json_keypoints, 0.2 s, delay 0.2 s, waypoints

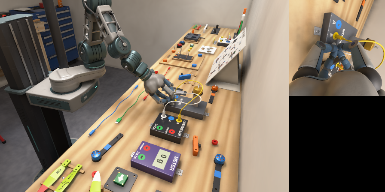R 604 30 64, 69 13 -72, 64 -58 51, 1, tips 0 -10 154, 15 0 156, 0 10 154, -6 0 154. Base. Camera 677 -719 570, -22 81 -55, 96 26 1
{"arm": {"points": [521.5, 15.3, 150.0, 597.2, 36.5, 58.7, 610.3, 24.4, 69.2], "thumb": [0.0, -9.9, 153.7], "index": [15.1, 0.0, 155.8], "middle": [0.0, 9.8, 153.5], "ring": [-6.4, 0.0, 153.6]}, "base": [0.0, 0.0, 0.000]}

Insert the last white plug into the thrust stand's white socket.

{"arm": {"points": [522.7, 15.2, 149.2, 597.3, 36.3, 57.0, 610.1, 24.6, 66.9], "thumb": [0.0, -15.4, 154.7], "index": [12.8, 0.0, 153.5], "middle": [0.0, 13.0, 153.5], "ring": [-12.2, 0.0, 153.4]}, "base": [0.1, 0.0, 0.000]}
